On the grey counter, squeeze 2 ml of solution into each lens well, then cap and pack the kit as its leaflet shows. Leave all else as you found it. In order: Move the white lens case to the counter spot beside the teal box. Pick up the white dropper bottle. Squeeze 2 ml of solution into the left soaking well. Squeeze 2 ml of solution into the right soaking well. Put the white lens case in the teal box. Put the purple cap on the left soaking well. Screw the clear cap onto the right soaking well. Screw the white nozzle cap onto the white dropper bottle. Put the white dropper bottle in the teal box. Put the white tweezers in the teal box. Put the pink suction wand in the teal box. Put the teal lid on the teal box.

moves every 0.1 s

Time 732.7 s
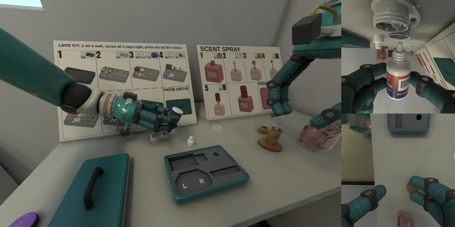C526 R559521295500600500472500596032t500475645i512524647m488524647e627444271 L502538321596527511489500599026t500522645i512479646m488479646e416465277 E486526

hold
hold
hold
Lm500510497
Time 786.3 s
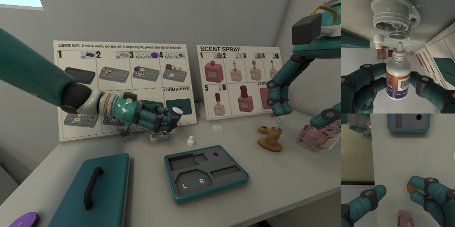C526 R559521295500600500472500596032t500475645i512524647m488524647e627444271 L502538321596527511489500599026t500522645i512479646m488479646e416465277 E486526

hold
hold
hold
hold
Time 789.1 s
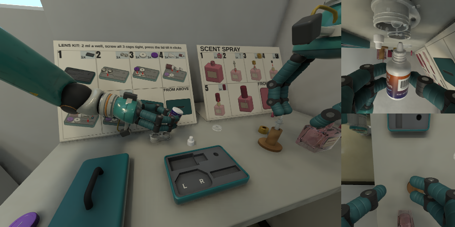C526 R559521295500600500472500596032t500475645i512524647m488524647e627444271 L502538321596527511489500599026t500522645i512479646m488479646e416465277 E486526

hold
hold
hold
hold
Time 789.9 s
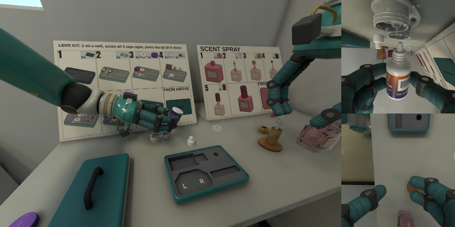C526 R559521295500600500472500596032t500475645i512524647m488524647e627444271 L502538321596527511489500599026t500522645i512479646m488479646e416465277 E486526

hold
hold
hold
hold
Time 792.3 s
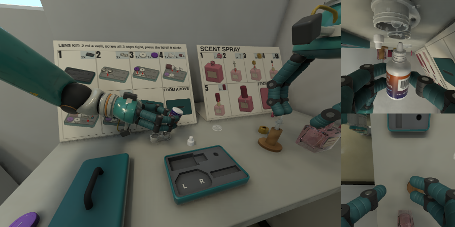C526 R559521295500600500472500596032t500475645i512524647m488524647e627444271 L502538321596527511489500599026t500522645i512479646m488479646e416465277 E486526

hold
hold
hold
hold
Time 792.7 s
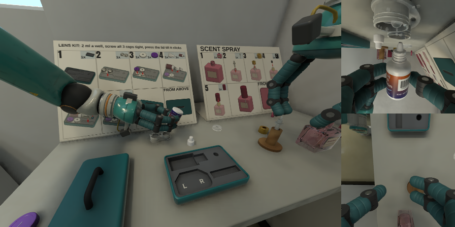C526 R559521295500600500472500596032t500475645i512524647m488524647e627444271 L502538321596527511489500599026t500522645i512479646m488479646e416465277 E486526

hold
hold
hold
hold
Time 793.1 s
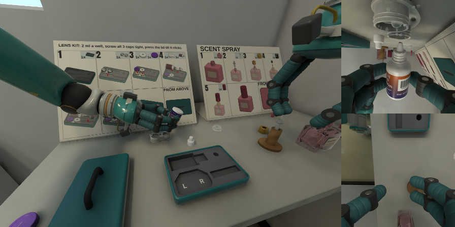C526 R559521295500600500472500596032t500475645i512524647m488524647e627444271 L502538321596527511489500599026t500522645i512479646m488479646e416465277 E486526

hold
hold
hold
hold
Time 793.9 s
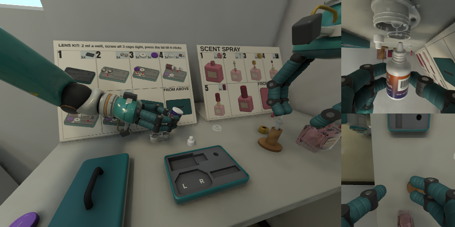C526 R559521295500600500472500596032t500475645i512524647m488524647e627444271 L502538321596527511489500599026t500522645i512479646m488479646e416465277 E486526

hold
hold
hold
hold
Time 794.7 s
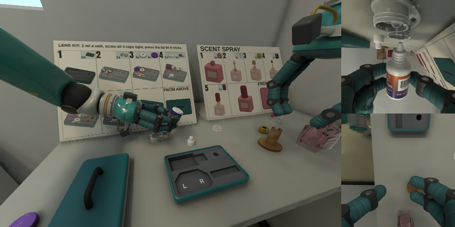C526 R559521295500600500472500596032t500475645i512524647m488524647e627444271 L502538321596527511489500599026t500522645i512479646m488479646e416465277 E486526

hold
hold
hold
hold
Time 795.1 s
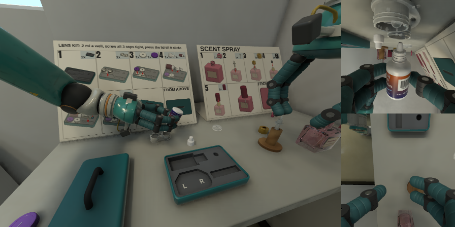C526 R559521295500600500472500596032t500475645i512524647m488524647e627444271 L502538321596527511489500599026t500522645i512479646m488479646e416465277 E486526

hold
hold
hold
hold
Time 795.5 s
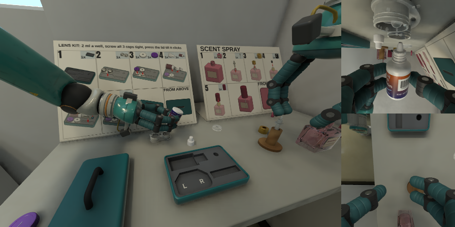C526 R559521295500600500472500596032t500475645i512524647m488524647e627444271 L502538321596527511489500599026t500522645i512479646m488479646e416465277 E486526

hold
hold
hold
hold
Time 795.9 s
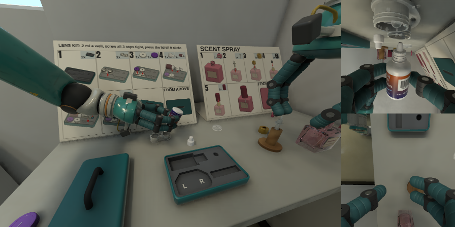C526 R559521295500600500472500596032t500475645i512524647m488524647e627444271 L502538321596527511489500599026t500522645i512479646m488479646e416465277 E486526

hold
hold
hold
hold
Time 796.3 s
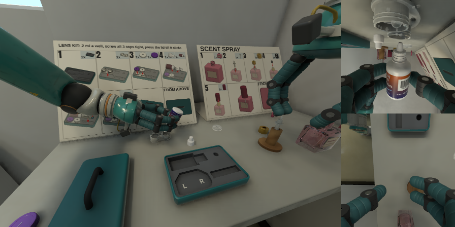C526 R559521295500600500472500596032t500475645i512524647m488524647e627444271 L502538321596527511489500599026t500522645i512479646m488479646e416465277 E486526

hold
hold
hold
hold
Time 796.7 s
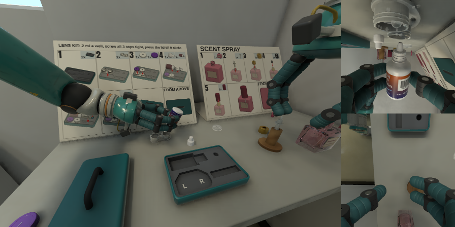C526 R559521295500600500472500596032t500475645i512524647m488524647e627444271 L502538321596527511489500599026t500522645i512479646m488479646e416465277 E486526

hold
hold
hold
hold
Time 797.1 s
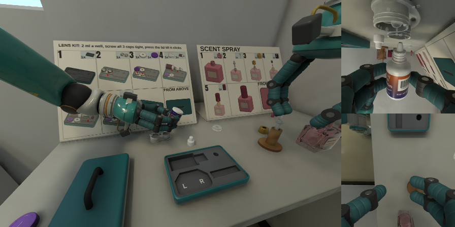C526 R559521295500600500472500596032t500475645i512524647m488524647e627444271 L502538321596527511489500599026t500522645i512479646m488479646e416465277 E486526

hold
hold
hold
hold
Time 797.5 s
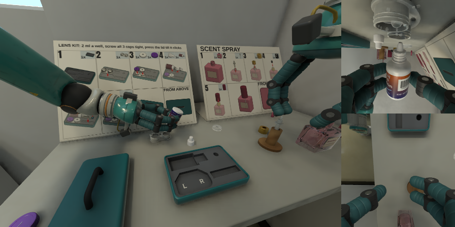C526 R559521295500600500472500596032t500475645i512524647m488524647e627444271 L502538321596527511489500599026t500522645i512479646m488479646e416465277 E486526

hold
hold
hold
hold
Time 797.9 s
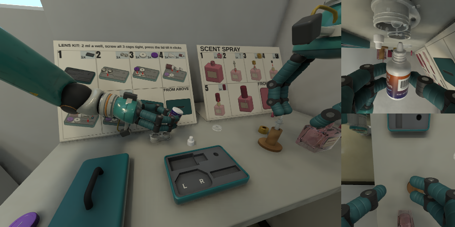C526 R559521295500600500472500596032t500475645i512524647m488524647e627444271 L502538321596527511489500599026t500522645i512479646m488479646e416465277 E486526

hold
hold
hold
hold
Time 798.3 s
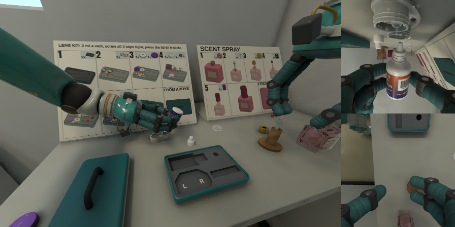C526 R559521295500600500472500596032t500475645i512524647m488524647e627444271 L502538321596527511489500599026t500522645i512479646m488479646e416465277 E486526

hold
hold
hold
hold
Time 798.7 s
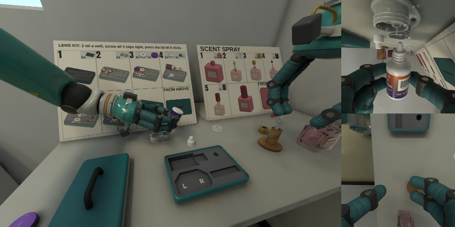C526 R559521295500600500472500596032t500475645i512524647m488524647e627444271 L502538321596527511489500599026t500522645i512479646m488479646e416465277 E486526

hold
hold
hold
hold
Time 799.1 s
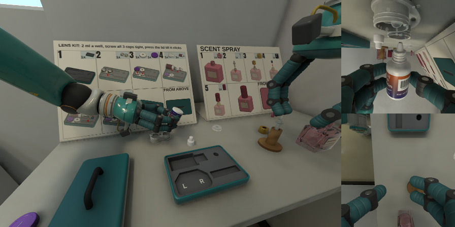C526 R559521295500600500472500596032t500475645i512524647m488524647e627444271 L502538321596527511489500599026t500522645i512479646m488479646e416465277 E486526

hold
hold
hold
hold
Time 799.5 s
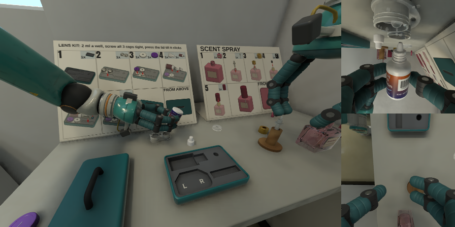C526 R559521295500600500472500596032t500475645i512524647m488524647e627444271 L502538321596527511489500599026t500522645i512479646m488479646e416465277 E486526

hold
hold
Lt500488496m500510497
hold
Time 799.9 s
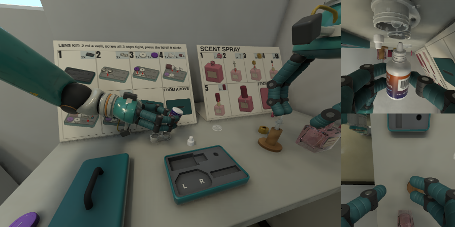C526 R559521295500600500472500596032t500475645i512524647m488524647e627444271 L502538321596527511489500599026t500522645i512479646m488479646e416465277 E486526

hold
hold
hold
hold
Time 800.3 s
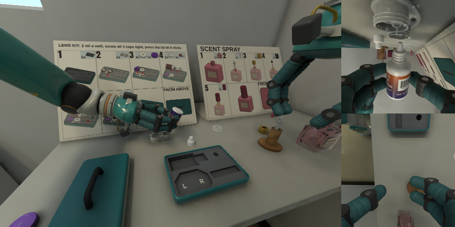C526 R559521295500600500472500596032t500475645i512524647m488524647e627444271 L502538321596527511489500599026t500522645i512479646m488479646e416465277 E486526

hold
hold
hold
hold
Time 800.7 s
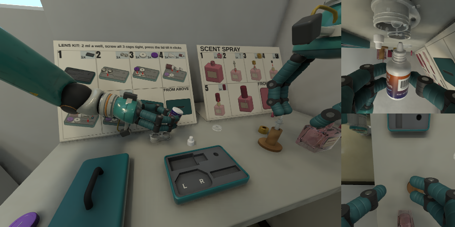C526 R559521295500600500472500596032t500475645i512524647m488524647e627444271 L502538321596527511489500599026t500522645i512479646m488479646e416465277 E486526

hold
hold
hold
hold
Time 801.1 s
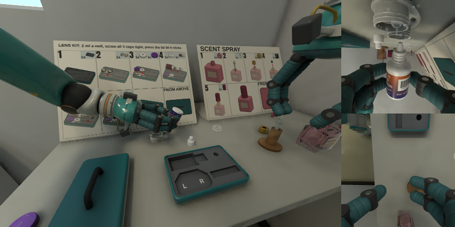C526 R559521295500600500472500596032t500475645i512524647m488524647e627444271 L502538321596527511489500599026t500522645i512479646m488479646e416465277 E486526

hold
hold
hold
hold
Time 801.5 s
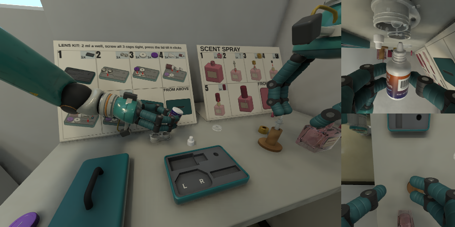C526 R559521295500600500472500596032t500475645i512524647m488524647e627444271 L502538321596527511489500599026t500522645i512479646m488479646e416465277 E486526

hold
hold
hold
hold
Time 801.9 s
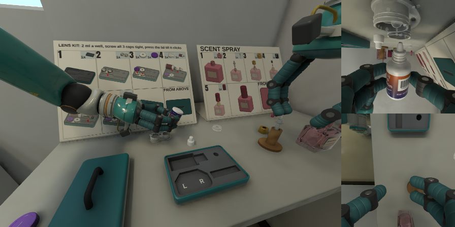C526 R559521295500600500472500596032t500475645i512524647m488524647e627444271 L502538321596527511489500599026t500522645i512479646m488479646e416465277 E486526

hold
hold
hold
hold
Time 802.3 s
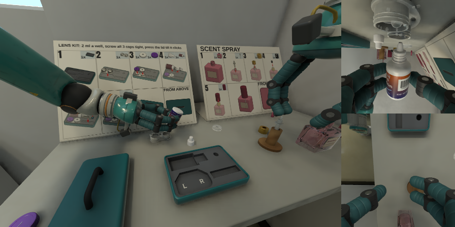C526 R559521295500600500472500596032t500475645i512524647m488524647e627444271 L502538321596527511489500599026t500522645i512479646m488479646e416465277 E486526

hold
hold
hold
hold
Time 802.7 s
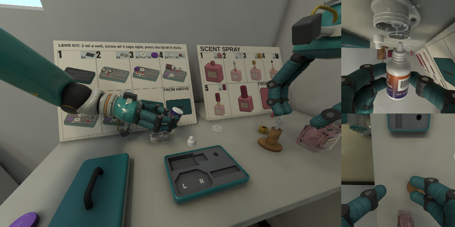C526 R559521295500600500472500596032t500475645i512524647m488524647e627444271 L502538321596527511489500599026t500522645i512479646m488479646e416465277 E486526

hold
hold
hold
hold
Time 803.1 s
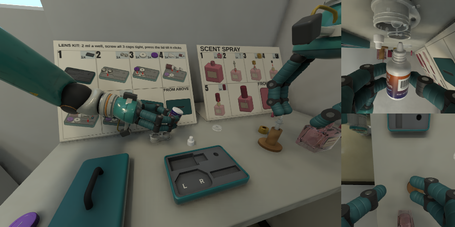C526 R559521295500600500472500596032t500475645i512524647m488524647e627444271 L502538321596527511489500599026t500522645i512479646m488479646e416465277 E486526

hold
hold
hold
hold
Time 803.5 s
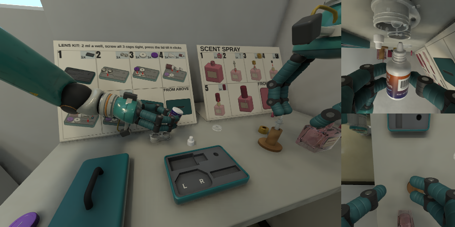C526 R559521295500600500472500596032t500475645i512524647m488524647e627444271 L502538321596527511489500599026t500522645i512479646m488479646e416465277 E486526

hold
hold
hold
hold
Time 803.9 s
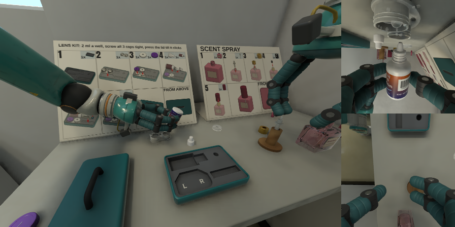C526 R559521295500600500472500596032t500475645i512524647m488524647e627444271 L502538321596527511489500599026t500522645i512479646m488479646e416465277 E486526

hold
hold
hold
hold
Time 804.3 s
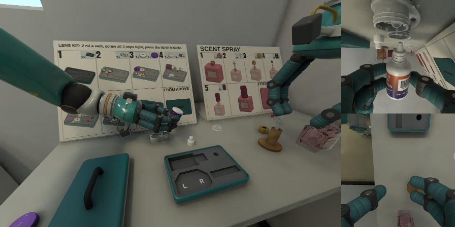C526 R559521295500600500472500596032t500475645i512524647m488524647e627444271 L502538321596527511489500599026t500522645i512479646m488479646e416465277 E486526

hold
hold
hold
hold
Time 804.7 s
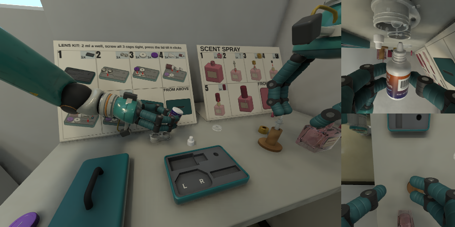C526 R559521295500600500472500596032t500475645i512524647m488524647e627444271 L502538321596527511489500599026t500522645i512479646m488479646e416465277 E486526

hold
hold
hold
hold
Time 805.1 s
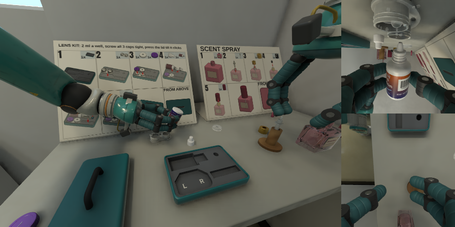C526 R559521295500600500472500596032t500475645i512524647m488524647e627444271 L502538321596527511489500599026t500522645i512479646m488479646e416465277 E486526

hold
hold
hold
hold
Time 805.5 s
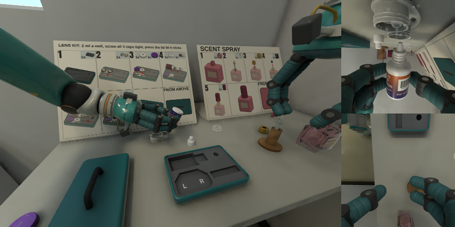C526 R559521295500600500472500596032t500475645i512524647m488524647e627444271 L502538321596527511489500599026t500522645i512479646m488479646e416465277 E486526

hold
hold
hold
hold
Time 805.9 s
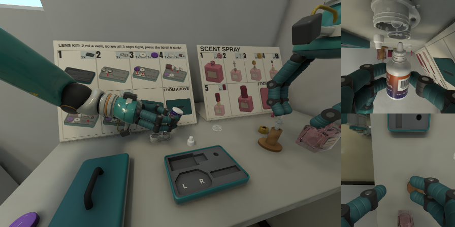C526 R559521295500600500472500596032t500475645i512524647m488524647e627444271 L502538321596527511489500599026t500522645i512479646m488479646e416465277 E486526

hold
hold
hold
hold
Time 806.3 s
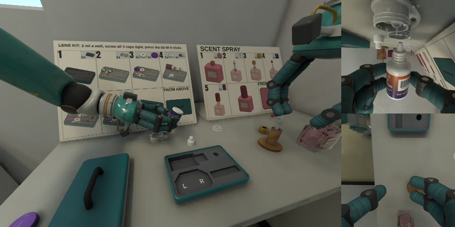C526 R559521295500600500472500596032t500475645i512524647m488524647e627444271 L502538321596527511489500599026t500522645i512479646m488479646e416465277 E486526

hold
hold
hold
hold
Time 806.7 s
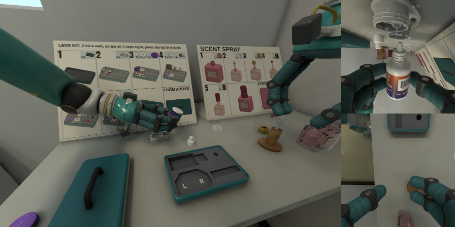C526 R559521295500600500472500596032t500475645i512524647m488524647e627444271 L502538321596527511489500599026t500522645i512479646m488479646e416465277 E486526

hold
hold
hold
hold
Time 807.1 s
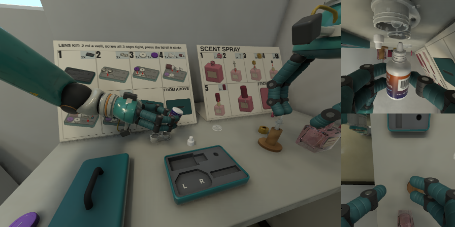C526 R559521295500600500472500596032t500475645i512524647m488524647e627444271 L502538321596527511489500599026t500522645i512479646m488479646e416465277 E486526

hold
hold
hold
hold
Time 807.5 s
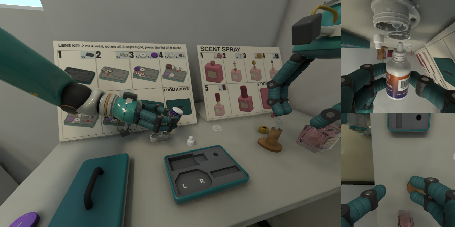C526 R559521295500600500472500596032t500475645i512524647m488524647e627444271 L502538321596527511489500599026t500522645i512479646m488479646e416465277 E486526

hold
hold
hold
hold
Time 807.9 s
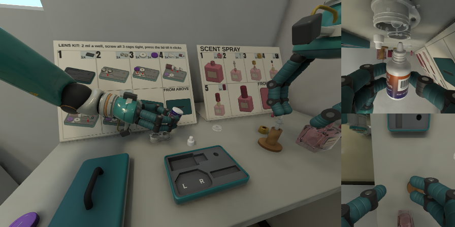C526 R559521295500600500472500596032t500475645i512524647m488524647e627444271 L502538321596527511489500599026t500522645i512479646m488479646e416465277 E486526

hold
hold
hold
hold
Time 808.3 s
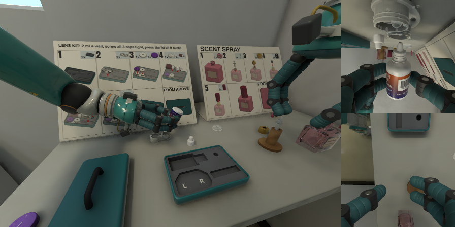C526 R559521295500600500472500596032t500475645i512524647m488524647e627444271 L502538321596527511489500599026t500522645i512479646m488479646e416465277 E486526

hold
hold
hold
hold
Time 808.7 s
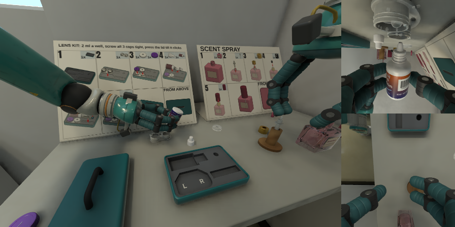C526 R559521295500600500472500596032t500475645i512524647m488524647e627444271 L502538321596527511489500599026t500522645i512479646m488479646e416465277 E486526

hold
hold
hold
hold
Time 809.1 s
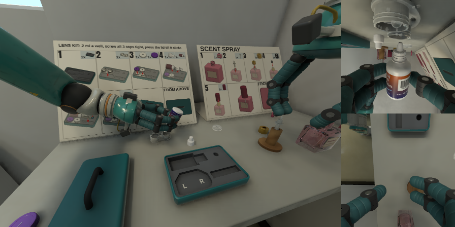C526 R559521295500600500472500596032t500475645i512524647m488524647e627444271 L502538321596527511489500599026t500522645i512479646m488479646e416465277 E486526

hold
hold
hold
hold
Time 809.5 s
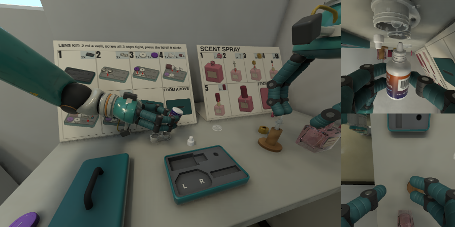C526 R559521295500600500472500596032t500475645i512524647m488524647e627444271 L502538321596527511489500599026t500522645i512479646m488479646e416465277 E486526

hold
hold
hold
hold
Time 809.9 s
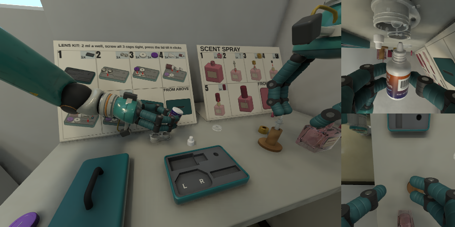C526 R559521295500600500472500596032t500475645i512524647m488524647e627444271 L502538321596527511489500599026t500522645i512479646m488479646e416465277 E486526

hold
hold
hold
hold
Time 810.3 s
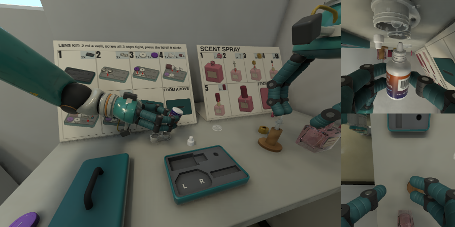C526 R559521295500600500472500596032t500475645i512524647m488524647e627444271 L502538321596527511489500599026t500522645i512479646m488479646e416465277 E486526

hold
hold
hold
hold
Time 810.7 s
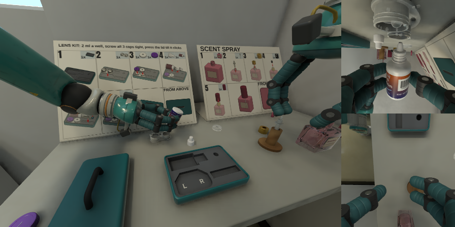C526 R559521295500600500472500596032t500475645i512524647m488524647e627444271 L502538321596527511489500599026t500522645i512479646m488479646e416465277 E486526

hold
hold
hold
hold
